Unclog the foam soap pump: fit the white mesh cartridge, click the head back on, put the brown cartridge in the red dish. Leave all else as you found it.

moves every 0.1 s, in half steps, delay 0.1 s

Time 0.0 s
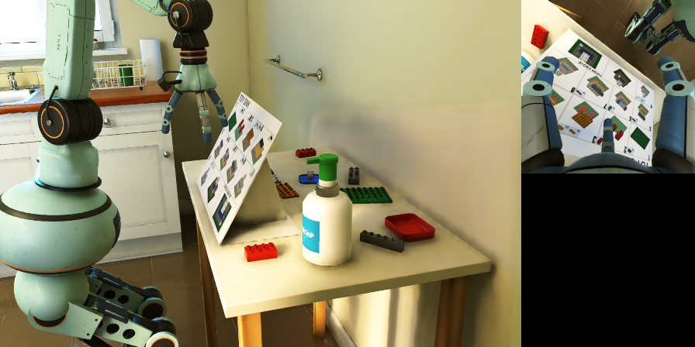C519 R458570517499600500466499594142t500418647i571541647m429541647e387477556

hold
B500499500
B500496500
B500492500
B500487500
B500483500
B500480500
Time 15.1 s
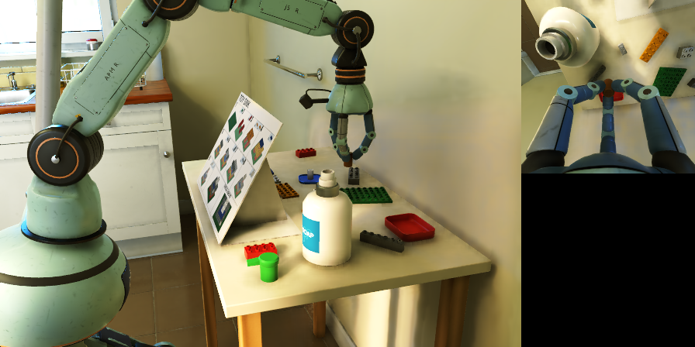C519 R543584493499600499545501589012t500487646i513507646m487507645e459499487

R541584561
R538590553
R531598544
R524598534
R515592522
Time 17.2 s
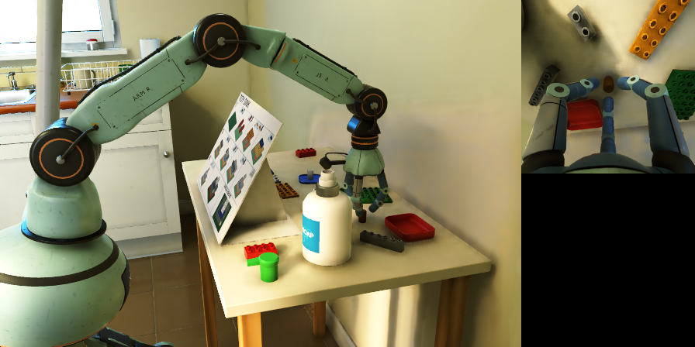C519 R552616509500600500545500589030t500477646i520512646m480512647e473517495

R478458576
R471470592502500501500
R470482600
R469490602
R468496604
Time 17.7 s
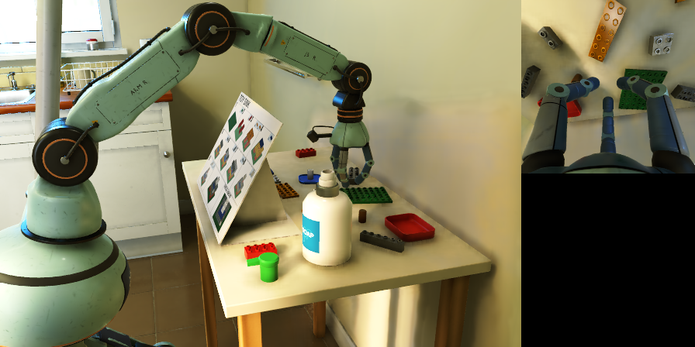C519 R545607532500600500545500589030t500477646i520512646m480512647e468514505

R469498602
R470502600
R470506600
R469510602
R469512602
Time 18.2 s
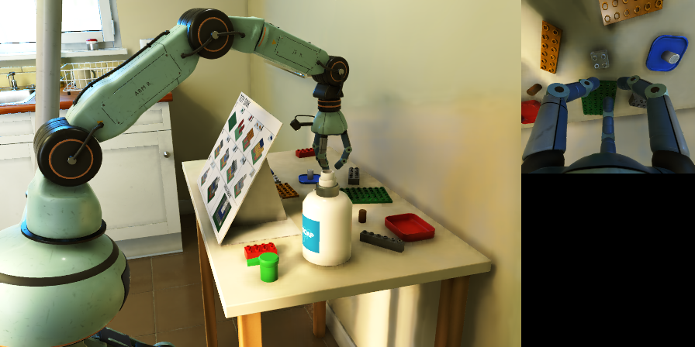C519 R537607559500600500545500589030t500477646i520512646m480512647e466519517

R470518600
R473524593
R478528571
R486528546
R496516520
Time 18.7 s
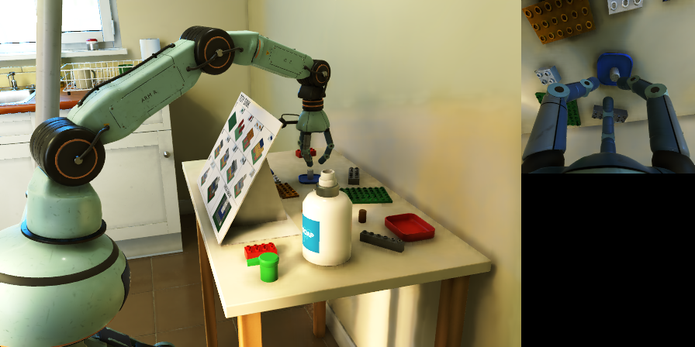C519 R529613582500600500545500589030t500477646i520512646m480512647e465529529

hold
R500500500
hold
R500502500
R498512495
R498524490t500504500i497498500m504498500
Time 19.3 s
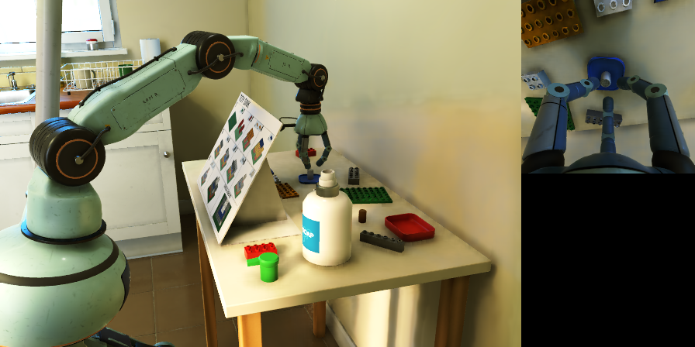C519 R529615583500600500545500589030t500477646i520512646m480512647e465529529

R499526493
R499524497t500504500i497498500m504497500
R500514500t500504500i496498500m504497500
Rt500504500m504497500
Rt500504500i496498500m505498500
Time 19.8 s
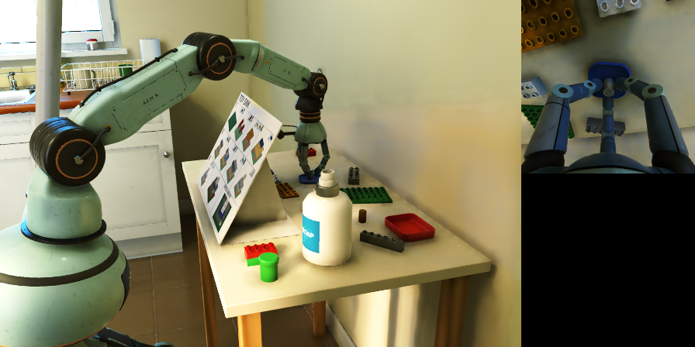C519 R529621582500600500545500589019t500483646i516509646m485508647e465530529

Rt500504500i496498500m505498500
Rt500501500i499500500m502499499
Rt500505497i494496496m507496495
Rt500509495i488493493m513492492
Rt500512493i484491490m516490490
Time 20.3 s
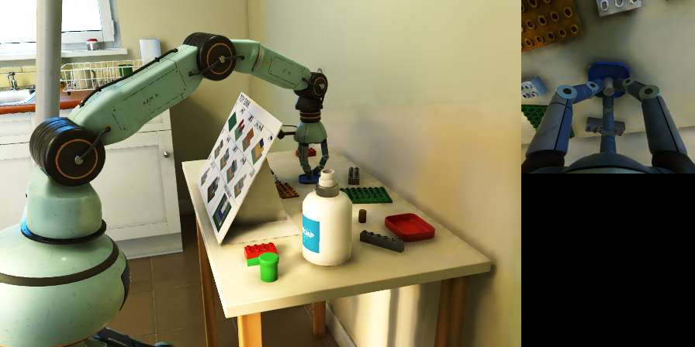C519 R529621582500600500545500589014t500485646i514508646m488507646e465530529

R500496500m515491491
R500476500
R501452498t500511495i485491492m515492491
R498424488
R499406478
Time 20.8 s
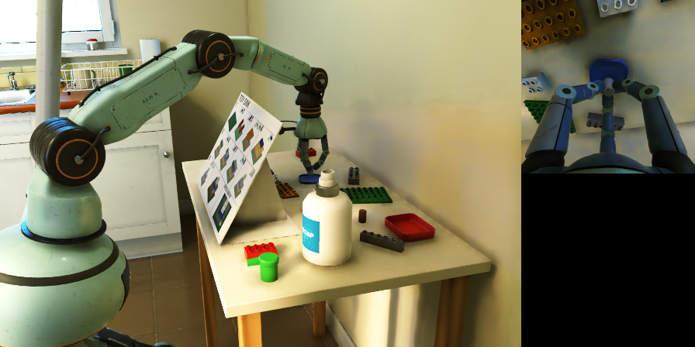C519 R529614582500600500545500589012t500486646i513508646m488506646e464526527

R498400460
R497410446
R499418432
R499426421
R497434411
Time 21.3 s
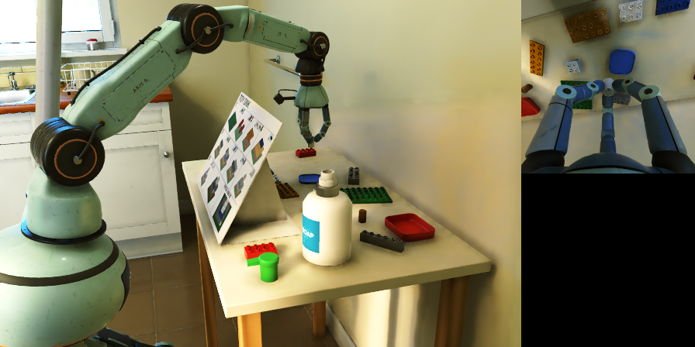C519 R529589568500600501545499589012t500486646i513508646m488506646e458509516

R497444407
R497452401
R498458399
R497464396
R497470396
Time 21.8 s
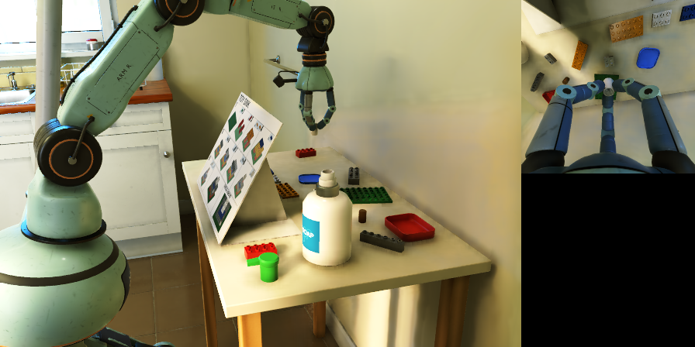C519 R528575542500600501545499589012t500486646i513508646m488506646e451496501

R498474394
R498476394
R498482394
R499486393
R497488392
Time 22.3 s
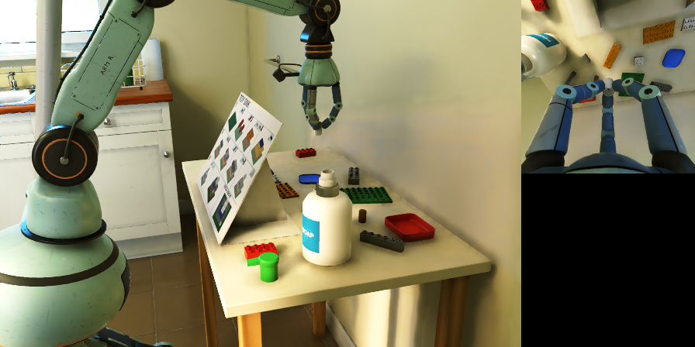C519 R527569513500600501545499589012t500486646i513508646m488506646e444489490

R497492392
R498496390
R499502393497500501500
R498506394
R497512401
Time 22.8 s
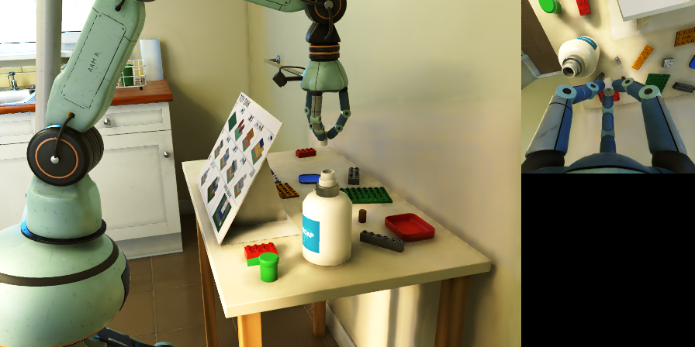C519 R527568484500600501545499589012t500486646i513508646m488506646e442487482

R498522425
R499526456
R501518483i486490491m515493491
hold
hold
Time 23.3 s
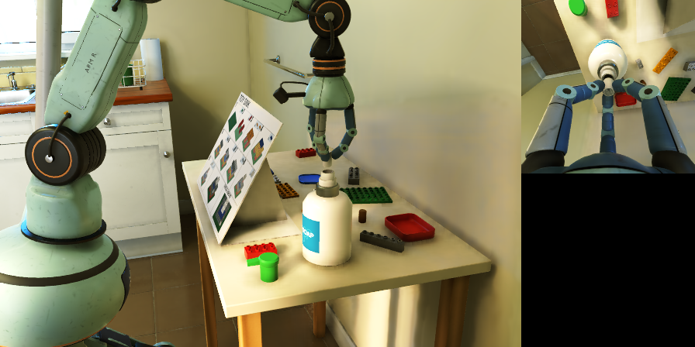C519 R527573470500600501545500589012t500486646i513508646m489506646e443488479

R500500500
hold
R500504500
R500510500
R500512500
R500510500
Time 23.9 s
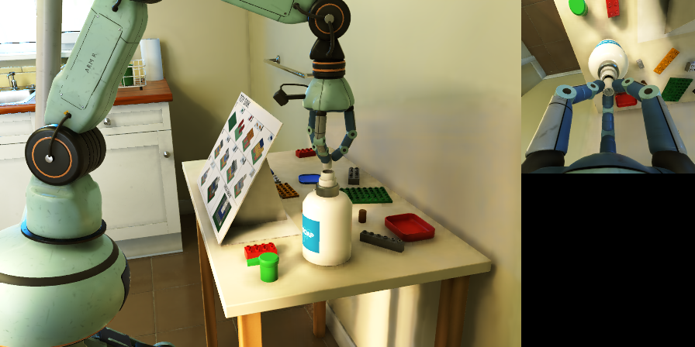C519 R527574470500600500545500589012t500486646i514507646m489506646e444488479

R499510502
R499512502
R500512500
R500510500
R500510500
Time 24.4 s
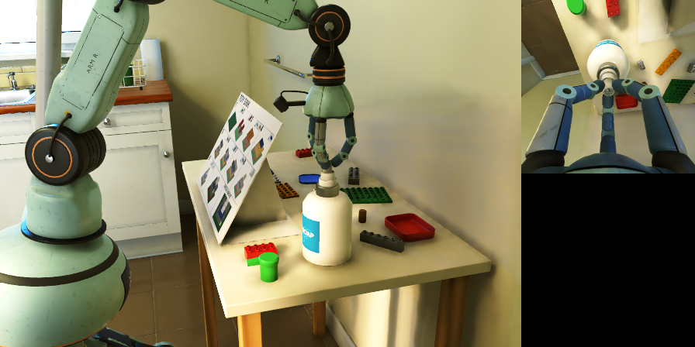C519 R527577470500600500545500589012t500486646i514507646m489506646e444488479

R498510499
R498506499i485491491m514493492
hold
hold
Rt500506498i492495496m507496497
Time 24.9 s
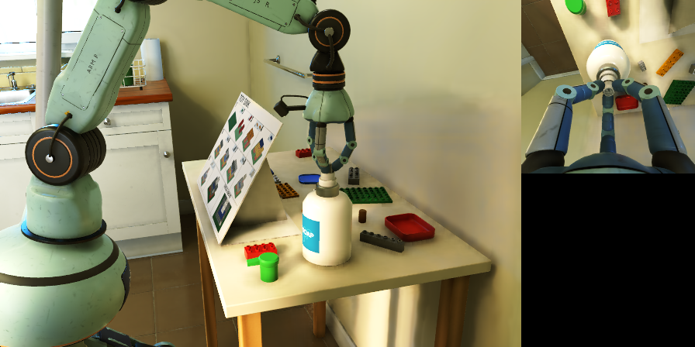C519 R527579470500600500545500589012t500486646i513508646m488506646e445489479

Rt500499500i500499500m501500500
Rt500498500i502501500m498501500
Rt500496500i504502500m497502500
hold
hold
